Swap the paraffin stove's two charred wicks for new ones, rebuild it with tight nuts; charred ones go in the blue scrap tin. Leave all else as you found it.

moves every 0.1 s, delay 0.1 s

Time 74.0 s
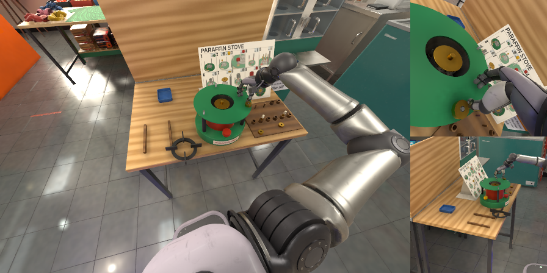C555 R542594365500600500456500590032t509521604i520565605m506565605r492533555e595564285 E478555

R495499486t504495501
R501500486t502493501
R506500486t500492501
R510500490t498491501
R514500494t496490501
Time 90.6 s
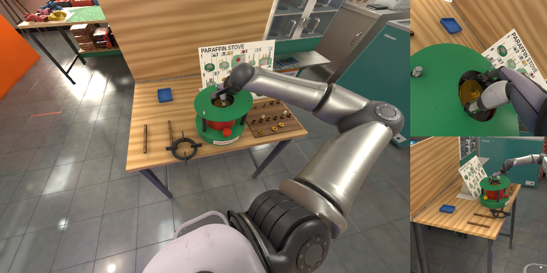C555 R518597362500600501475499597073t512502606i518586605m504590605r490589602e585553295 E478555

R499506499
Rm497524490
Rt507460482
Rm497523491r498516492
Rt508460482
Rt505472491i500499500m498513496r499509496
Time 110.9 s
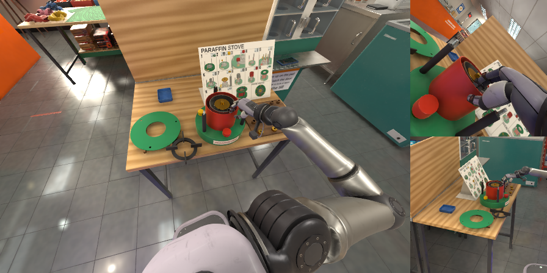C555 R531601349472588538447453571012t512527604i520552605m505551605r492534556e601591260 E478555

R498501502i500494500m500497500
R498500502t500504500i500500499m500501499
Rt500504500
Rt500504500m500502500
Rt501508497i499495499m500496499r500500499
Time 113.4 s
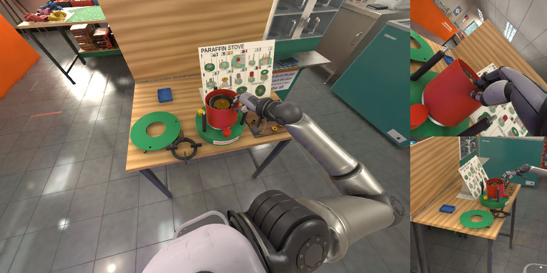C555 R530594349470586540449450570000t511536603i519547605m503548605r492534551e601590261 E478555

R499478499t505524488i498486493m501487492
R499460499
R499444500t505525487i498485493m499486492r500501499
R499432500t505526486m501485491
R498426499t505527484m499484490
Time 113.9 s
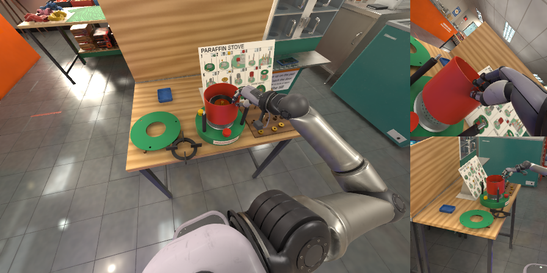C555 R530587349469586541449449569000t512536603i522545605m503548605r492534551e601588264 E478555

R487432499501498500500
R469447498501495500500t508528483m498481488
R449466498501492500500t509529483i493486493
R436483498501489500500
R429495498501488500500t509530482i493485492m497480487r500500499
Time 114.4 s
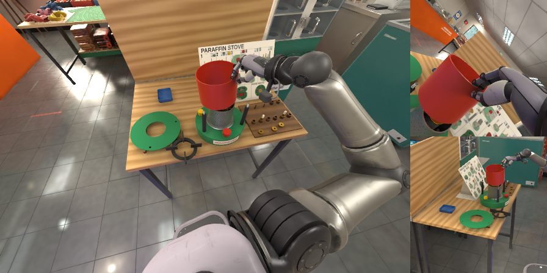C555 R526562349468586540447449568000t510537603i523544604m506549606r492535550e600574276 E478555

R426502498500488501500t509531480
R426508498500488501500t509532480i494484491m497479486
R428516498500488501500t510532479i495482490
R433528498501488501500m498478485
R439539498501489501500t511533477i496481489m498478484
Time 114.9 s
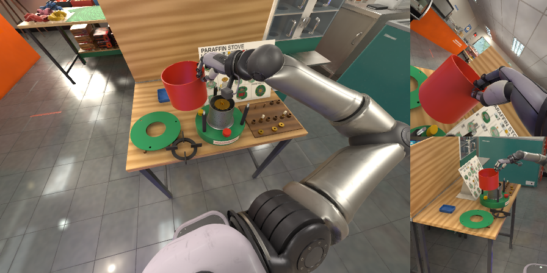C555 R498561349463586535437449559000t510537603i520544605m506548606r492535549e591557289 E478555

R443547498501490501500
R446551498501491501500t511534476i496480488m498477484r500500499
R447554498501491501500t512535475m498477483
R448554498501491501500
R448554498500491501500t512536473i495479487m498476482
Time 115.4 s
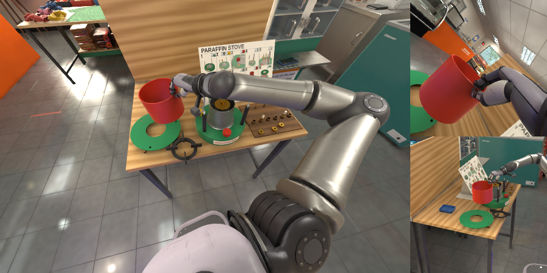C555 R475577349459586530430449549000t510538603i520544604m506548605r492535548e579551301 E478555

R449553498500491501500
R456549497500492501500t512537471i495478486m498475481
R469544498
R483536498501497501500t513538470i495477486m498474480r500501499
R494528499
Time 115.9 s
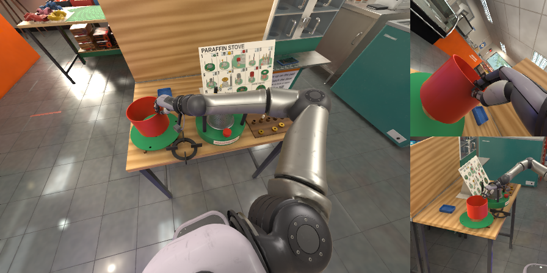C555 R456598348455586524424449541000t510538602i519544604m505548605r492535548e564559313 E478555

R498520499t507522488i497487494m499485491
R500511498500500500500t499500500i500499500m500499500r500499501
Rt500499500i501501500m500501500
R501500498500500500500t500498500i503502500m501503500
Ri501501499
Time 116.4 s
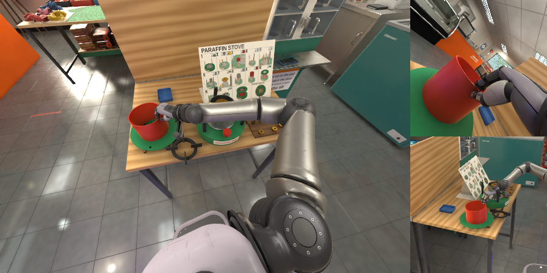C555 R453608348455586524424449540000t510536603i517546605m505549606r492536548e562566314 E478555

hold
R499500499m500499500
Ri500499500
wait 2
Rt501500500
R500499498
hold
Rt501500499
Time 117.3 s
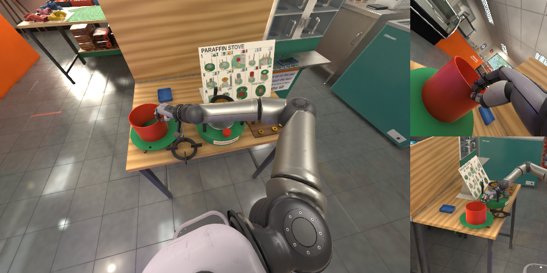C555 R453608348455586524424449540002t510534603i519547605m505550606r492535548e562566314 E478555

hold
Rt500500499
Rt500500501
Rt500500501
R499497499
R500486499
R503472499
R516461500500502499500
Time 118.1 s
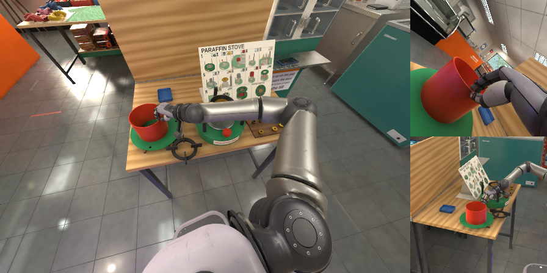C555 R453606348454586524424449540002t511534603i519547605m505550606r492535548e563565314 E478555

R532457501499505499500t500495500i500503500m500502499r500499502
R549461502499507498500t501494501m500502500r500499504
R561468503498509498500t501494501i500504501r500499505
R567475503498510497500t501496501r500500505
R569478504498510497500t501498501r500500503
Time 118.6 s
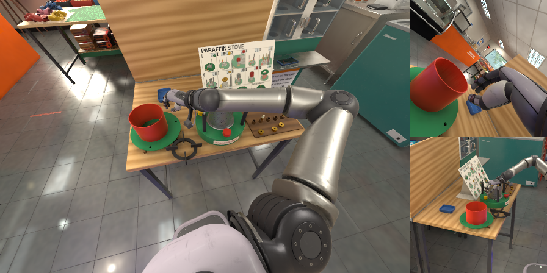C555 R469591349458587526426450546010t511529604i519551605m505552606r492534553e573555306 E478555

R569480503498510497500r500500502
R569482503497510497500
R570489503497510497500
R571496503497510497500
R572504503498510497500
